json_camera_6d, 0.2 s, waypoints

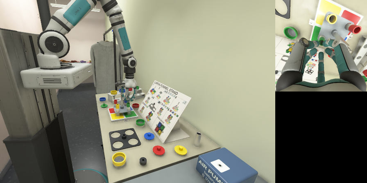R -59 52 895, -4 95 30, 25 -28 93, 26, tips 0 -22 146, 20 -7 146, 12 17 147, -12 17 146, -20 -6 146. Base. Camera 473, 2 -95 -32
{"arm": {"position": [-0.059, 0.052, 0.895], "rotation": [-0.966, -0.109, 0.232, 0.254, -0.282, 0.925], "gripper": 0.026, "thumb": [0.000, -0.022, 0.146], "index": [0.020, -0.007, 0.146], "middle": [0.012, 0.017, 0.147], "ring": [-0.012, 0.017, 0.146], "little": [-0.020, -0.006, 0.146]}, "base": [0.000, 0.000, 0.000]}

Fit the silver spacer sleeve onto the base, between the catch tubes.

{"arm": {"position": [-0.039, 0.024, 0.868], "rotation": [-0.962, -0.115, 0.248, 0.271, -0.279, 0.921], "gripper": 0.036, "thumb": [0.000, -0.026, 0.146], "index": [0.025, -0.009, 0.146], "middle": [0.016, 0.021, 0.147], "ring": [-0.015, 0.020, 0.146], "little": [-0.025, -0.008, 0.147]}, "base": [0.000, 0.000, 0.000]}
